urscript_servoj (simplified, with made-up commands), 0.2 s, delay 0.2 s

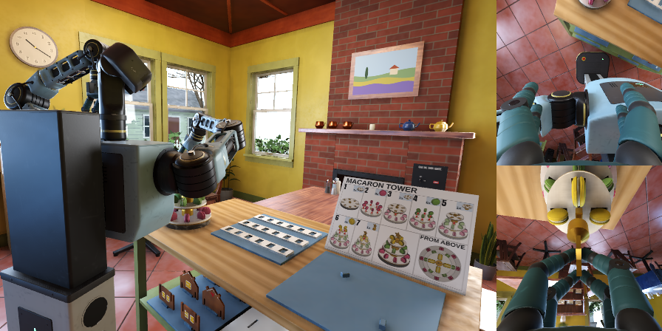R joints 109 1 -94 54 -60 71 64, 556 122 282, 11 49 -87, -98 21 0, 0, tips 19 -8 130, 19 7 130, -19 6 130, -19 -4 130. L joints 170 53 -98 115 -18 115 -13, 179 183 452, 0 0 -100, 0 -100 0, 112, tips 19 66 131, 19 -66 131, -19 -66 131, -19 66 131. Torso joints 627. Base. Camera -469 -570 451, 93 34 -14, 35 -94 3
right: servoj([1.9057, 0.0124, -1.6493, 0.9347, -1.0391, 1.2338, 1.1249])
right: rq_move(255)
right: set_thumb([0.019, -0.008, 0.130])
right: set_index([0.019, 0.007, 0.130])
right: set_middle([-0.019, 0.006, 0.130])
right: set_ring([-0.019, -0.004, 0.130])
left: servoj([2.9602, 0.9203, -1.7102, 2.0114, -0.3226, 2.0063, -0.2295])
left: rq_move(0)
left: set_thumb([0.019, 0.066, 0.131])
left: set_index([0.019, -0.066, 0.131])
left: set_middle([-0.019, -0.066, 0.131])
left: set_ring([-0.019, 0.066, 0.131])
set_torso([0.627])
set_base([0.000, 0.000, 0.0000])

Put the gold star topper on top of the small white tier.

right: servoj([1.8845, 0.0127, -1.6477, 0.9302, -1.0334, 1.2301, 1.1098])
right: set_thumb([0.019, 0.013, 0.118])
right: set_index([0.019, -0.024, 0.109])
right: set_middle([-0.019, -0.024, 0.109])
right: set_ring([-0.019, 0.027, 0.108])
set_base([0.000, 0.000, 0.0002])
